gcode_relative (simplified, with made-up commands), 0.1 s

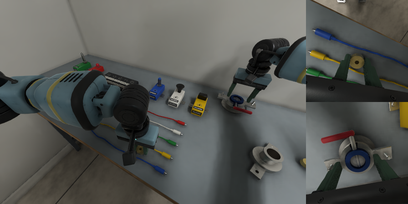R 657 -366 66, 0 0 -100, 46 89 0, 70. L 402 57 30, -1 -1 -100, 24 97 -1, 29. Base. Camera 220 5 422, 73 4 -69, 6 -100 0

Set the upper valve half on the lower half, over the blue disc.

T1 G91 G1 X-10.9 Y0.3 Z9.0 A0.0 B0.1 C-4.4 S70.1
T2 G91 G1 X8.1 Y7.3 Z11.5 A0.0 B0.0 C5.1 S18.1
